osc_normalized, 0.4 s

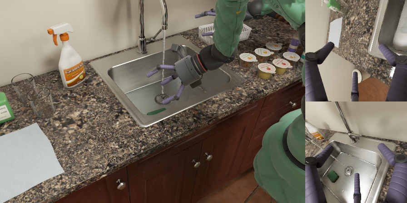R 735 -65 1094, 73 58 -37, 67 -71 22, 102. L 470 330 1063, 42 70 -57, 60 -69 -41, 102. Camera -113 714 1615, 64 -40 -66, -53 -85 0

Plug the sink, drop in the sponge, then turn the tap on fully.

[-0.005, 0.004, 0.007, 0.000, 0.000, 0.000, -1.00, 0.000, 0.000, 0.000, 0.000, 0.000, 0.000, -1.00]
